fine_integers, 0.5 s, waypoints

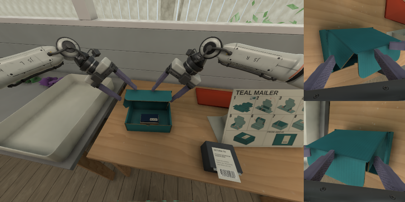R 523 -56 1012, 9 52 -85, -14 -84 -53, 100. L 527 125 1018, 4 -61 -79, 4 -79 61, 100. Base. Head 0 46. Camera 151 0 1348, 70 0 -72, 0 -100 0
52314,-5636,101210,-25770,2098,-628,10033,52669,12491,101761,24803,647,318,9987,0,0,0,-9,8015

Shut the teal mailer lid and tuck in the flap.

52272,-5737,101111,-25964,2108,-653,9957,52683,9529,101155,24809,716,329,9986,-4,5,3,-34,8016
